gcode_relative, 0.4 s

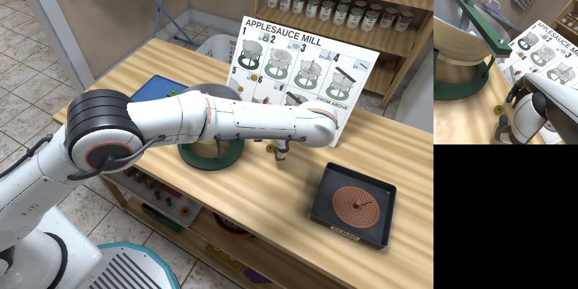R 732 -261 27, 2 3 -100, 75 66 3, 20, tips 24 38 155, 24 96 156, 9 62 105, -14 57 94, -30 56 85. Base. Camera 212 -464 729, 46 40 -79, 62 -79 -3

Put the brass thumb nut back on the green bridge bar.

G91 G1 X-1.5 Y4.2 Z-5.4 A0.0 B0.0 C0.2 S19.5
